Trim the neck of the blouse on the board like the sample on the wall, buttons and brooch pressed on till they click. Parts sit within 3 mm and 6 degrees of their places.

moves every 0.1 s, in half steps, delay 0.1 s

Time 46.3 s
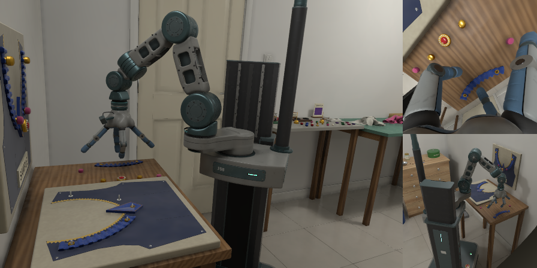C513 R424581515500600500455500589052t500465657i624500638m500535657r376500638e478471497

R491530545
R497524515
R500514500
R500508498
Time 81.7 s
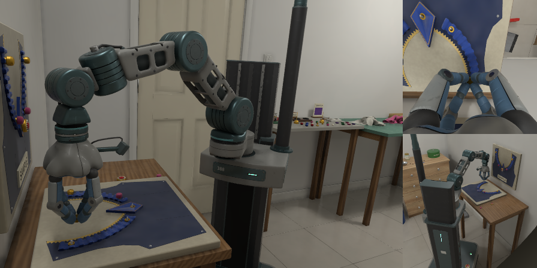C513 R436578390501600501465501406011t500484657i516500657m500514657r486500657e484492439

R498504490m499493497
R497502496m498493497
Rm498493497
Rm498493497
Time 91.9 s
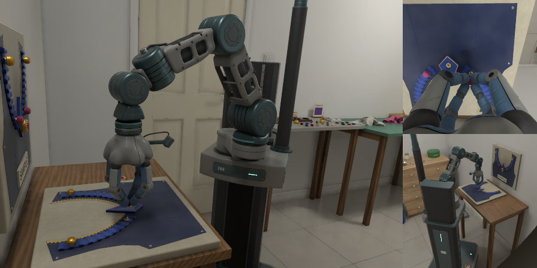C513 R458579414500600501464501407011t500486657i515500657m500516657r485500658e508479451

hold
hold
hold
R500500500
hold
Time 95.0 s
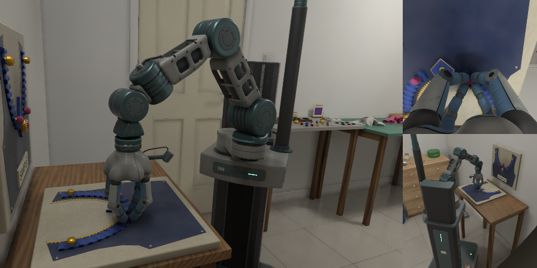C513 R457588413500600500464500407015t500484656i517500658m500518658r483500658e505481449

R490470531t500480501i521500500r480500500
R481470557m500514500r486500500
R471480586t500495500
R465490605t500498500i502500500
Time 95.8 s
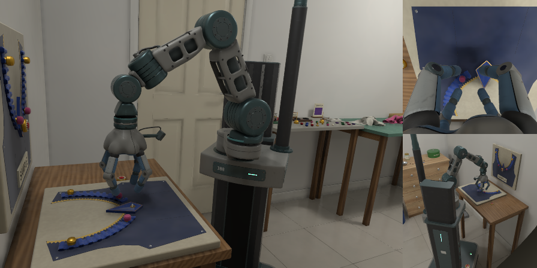C513 R448581442500600500464499407060t500461658i539500658m500539657r461500658e504475463

R463500616
R463500616e475504538
R463500616
R465502614
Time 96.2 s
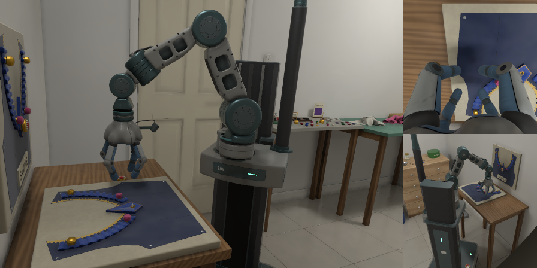C513 R440581467500600500464500407060t500461658i539500658m500539657r461500658e499474472

R469516596502500500500
R475530575
R486532540
R495528515
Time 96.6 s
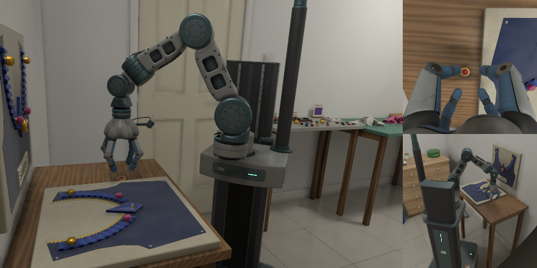C513 R434584487500600500465500406060t500461658i539500658m500539657r460500658e491476479

R500516500
hold
hold
hold
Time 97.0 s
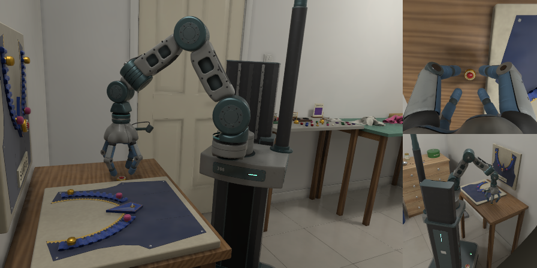C513 R433588489500600500465500406060t500461658i539500658m500539657r460500658e488477480

R502506500t500512500i488500500m500488500r513500500
R504516501
R504526501t500511500i488500500m500488500r512500500
R504532501t500504499i494500498m500494498r506500498
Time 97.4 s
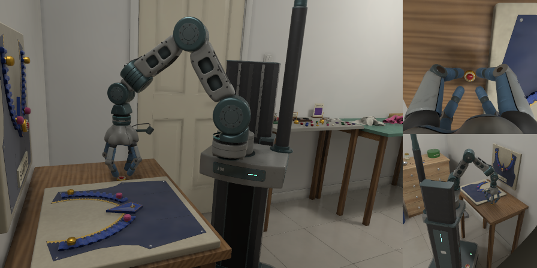C513 R434590489500600500465500406040t500471658i530500658m500530658r470500658e488477480

R502528502t500502500i497500500m500497500r502500500
R500520502r501500500
R499510504
R496504509
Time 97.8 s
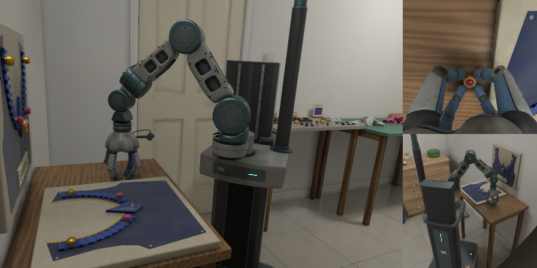C513 R434595489500600500465500406034t500474658i526500657m500526657r474500657e485479481

R492500520
R486500530
R486500530
R489500525
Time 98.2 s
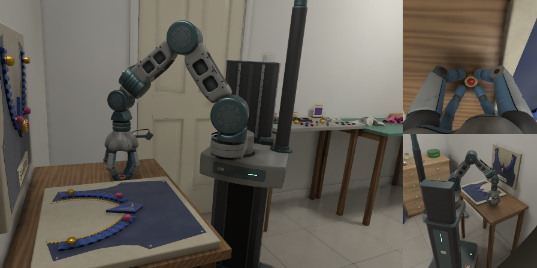C513 R432595493500600500465500407033t500474658i526500658m500526658r474500658e483480482

R495498513
R499494504
R500488498
R500480498500496500500
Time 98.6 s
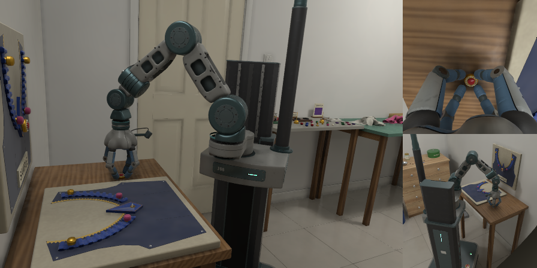C513 R431595496500600500465500407033t500474658i526500658m500526658r474500658e482480484

R500468498500480500500
R500458500500460500500
R502452500500446500500
R502454500500440500500
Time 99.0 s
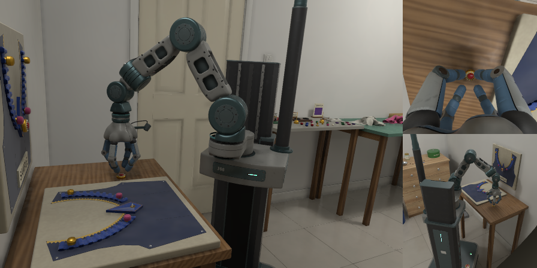C513 R431587496500600500483500401033t500474658i526500658m500526658r474500658e485477483

R500464498500450498500
R500474500500464498500
R500486500500480500500
hold
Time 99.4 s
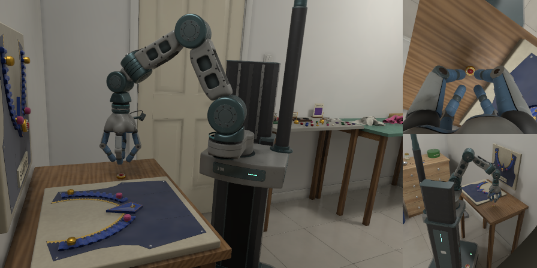C513 R431580496500600500515500401033t500474658i526500658m500526658r474500658e489475482

hold
hold
Ri501500500m500501500r499500500
Rt500490503i514500504m500510503r486500504
Rt500474505i544500506m500531506r459500506
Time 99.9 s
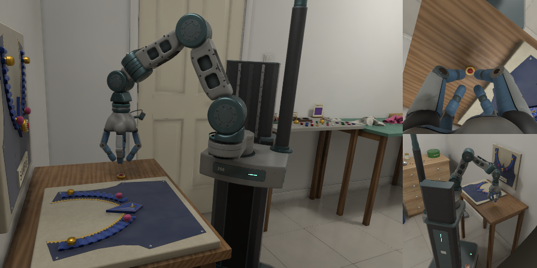C513 R431580495500600500517500401034t500474658i527500658m500526658r474500658e490475482

Rt500454505i574500495m500546506r428500496
Rt500451500i574500484m500547500r422500483
Rt500463496i552500481m500535496r439500477
Rt500477494i526500486m500527493
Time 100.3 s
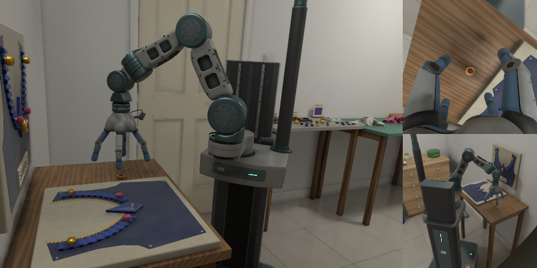C513 R431580495500600500517500401130t500424663i599500655m500572663r400500655e490475482

Rt500488496i515500490m500517495r485500488
Ri509500493r493500494
Rt500503499i509500492m500497499r496500496
Rt500511500i506500495m500489500
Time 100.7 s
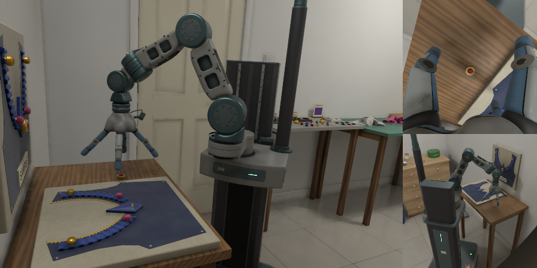C513 R431580495500600500517500401161t500407658i619500642m500592658r378500640e490475482

R500502500t500511500
R500512500t500511499m500490499
R500524498t500510499m500490499
R500544498t500511500m500490500
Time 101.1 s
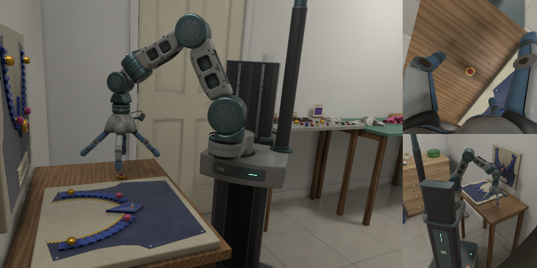C513 R431582495500600500517500401139t500422658i624500638m500579658r376500638e489475482

R500558500t500512500m500489500
R500548500t500513500m500488500
R500530500t500512500m500489500
R500518500t500512500m500488500
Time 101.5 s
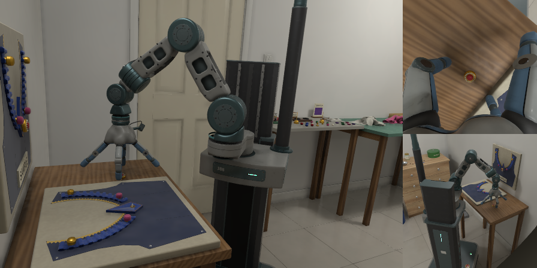C513 R431591495500600499517499401113t500437657i624500638m500568657r376500638e484478483

R500518502502502500500t500512500m500486501
Rt500512500m500486501
Rt500512492m500486501
Rt500512482
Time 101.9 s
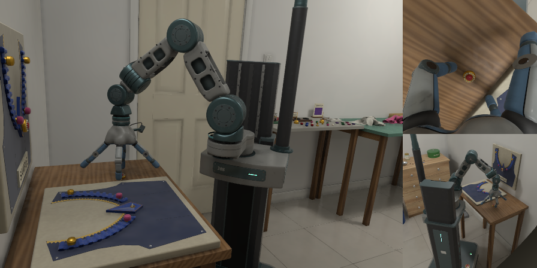C513 R431591495500600496517496401097t500451657i624500638m500567656r376500638e483478485

Rt500513474
Rt500511478m500485501
Rt500504488
Rt500502495
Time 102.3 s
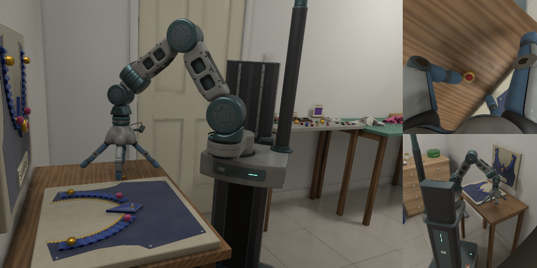C513 R431592495500600496517496401082t500466633i624500638m500567656r376500638e483478485

Rt500502499i498500502m500481500r501500501
Rt500510492i494500505m500457493r504500503
Rt500515486i493500506m500436479r507500506
Rt500516485i493500505m500434472r507500506
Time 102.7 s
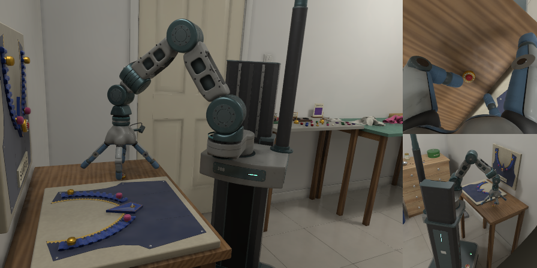C513 R431592495500600497516497401055t500472627i621500641m500546655r378500640e483478485

Rt500512487i493500505m500458475r507500505
Rt500490503i506500495m500532510r494500495
R500492500m500531493
R500486500t500500503i507500494m500520496
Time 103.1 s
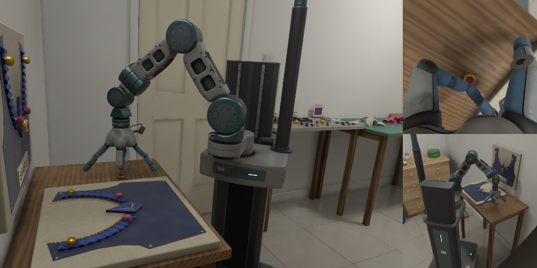C513 R431593495500600499516499401002t500481624i616500645m500501635r384500645e482479484

R500482500t500496501i504500497m500509484
R500486500m500505492
R500492500
Rt500497500
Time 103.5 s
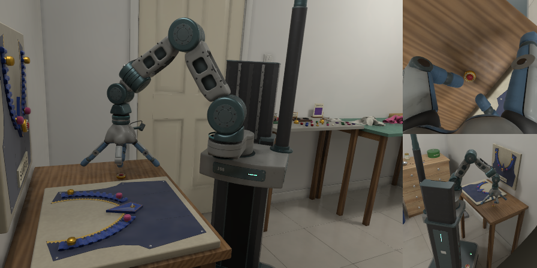C513 R431590495500600500516500401041t500470628i624500638m500530628r376500638e484478484

hold
hold
R500498500
hold
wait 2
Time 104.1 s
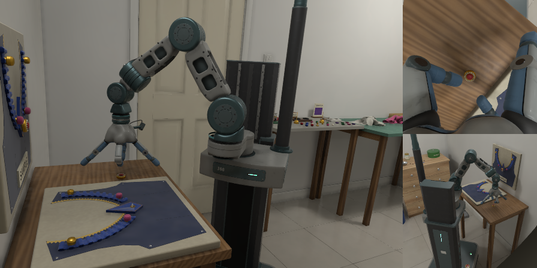C513 R431590495500600500516500401044t500468628i624500638m500532627r376500638e485477483

R500526500e488514502
R500552500e475526505
R500560500e469526507
R498548500e473520506
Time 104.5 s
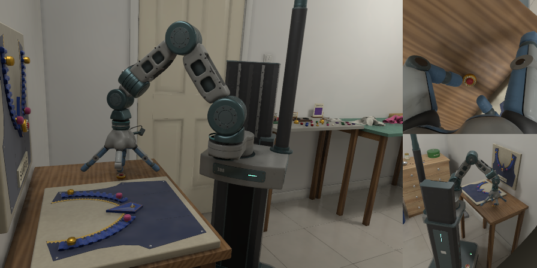C513 R431596495500600500516500401044t500468628i624500638m500532627r376500638e482480484

R500534500e480516504
R500522500e488510502
R502514500i501500499e494506501
Re494506501
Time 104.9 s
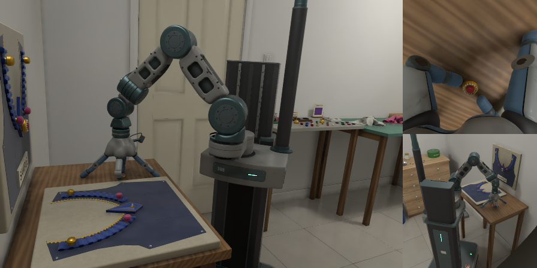C513 R431602495500600500516500401044t500468628i626500636m500532627r374500636e478483485

Ri498500501r503500503
Ri497500503
Ri495500505r504500504
Rt500505499i495500505m500495500r503500503
Ri495500505
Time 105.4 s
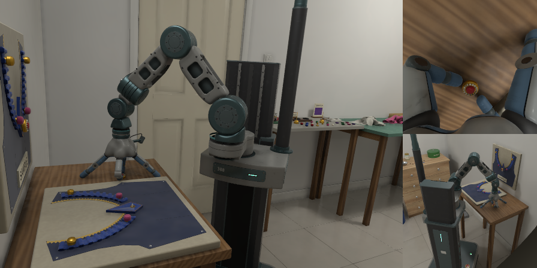C513 R431602495499600500516500401044t500468628i629500633m500532627r373500635e478483485

Rt500505499m500495500
Rt500505500m500495500
Rt500505500m500495500
Rt500505500m500495500
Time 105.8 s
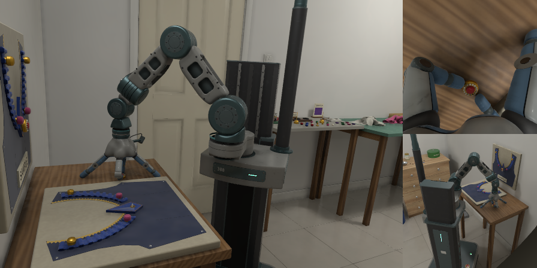C513 R431602495499600500516500401033t500474627i628500634m500526627r373500635e478483485

Rt500505500m500495500
Rt500505500m500495500
Rt500502499m500497498
Ri494500506m500497497r505500505
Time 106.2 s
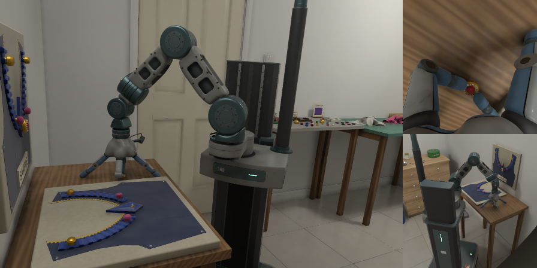C513 R431602495499600500516500401023t500480628i628500634m500521628r373500635e478483485

hold
Rr506500506
Ri493500506
hold
hold
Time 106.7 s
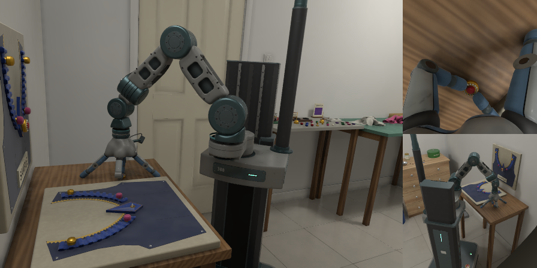C513 R431602495499600500516500401023t500480627i628500634m500521627r373500635e478483485

Rt500501499i495500504m500498498r499500499
Ri495500505
Ri494500505
hold
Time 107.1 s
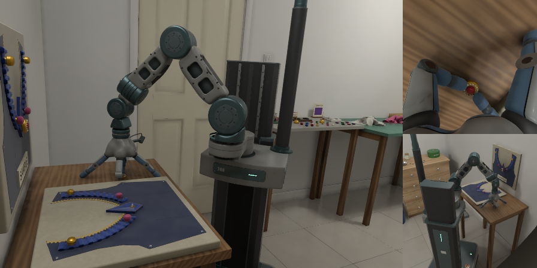C513 R431602495500600500516500401023t500480627i627500635m500521627r371500633e478483485

Ri495500504
Ri495500504
hold
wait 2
R498500498
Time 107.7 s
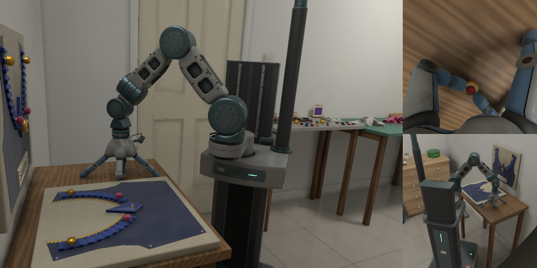C513 R431602495501600500516500401023t500480627i626500636m500521627r370500632e477483485

R498490498
R498478500
R500462500i504500496
R503434493i505500496
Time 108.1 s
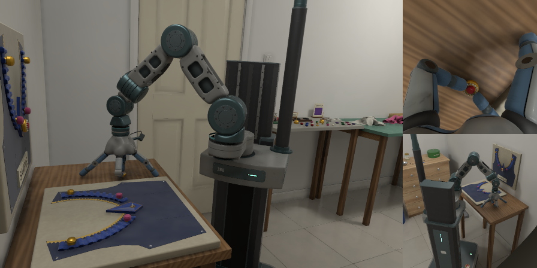C513 R431599495500600500516500401023t500480627i622500639m500521627r372500634e479482485

R506416480
R521424444i502500498
R536448409
R547474384
